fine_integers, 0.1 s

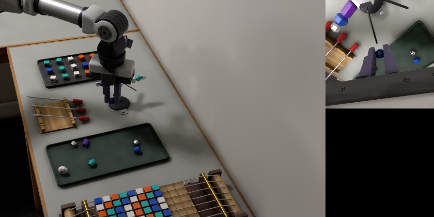R 741 -24 91, 1 -1 -100, 76 -65 1, 16. Base. Camera 279 -969 930, 43 64 -64, 86 -50 7
74070,-2372,9089,28474,13088,43,1566,0,0,0

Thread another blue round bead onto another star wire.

74512,-1834,8989,28481,13119,87,0,-12,4,2
